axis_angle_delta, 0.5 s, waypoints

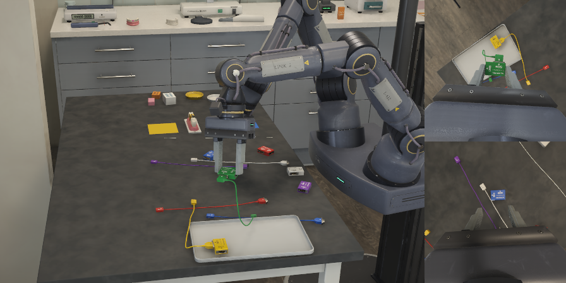R 501 -95 904, 31 -32 -89, -77 -63 -4, 57. L 630 269 993, 12 29 -95, 67 -73 -14, 45. Camera 1091 1427 1616, -31 -86 -41, -94 34 1

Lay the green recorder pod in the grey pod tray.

right position: 0.7 -2.4 -2.0; rotation: -0.94 -0.35 0.03 8.9
left position: 3.8 -1.1 -9.9; rotation: 0.19 -0.36 0.91 36.5; gripper: 3.5
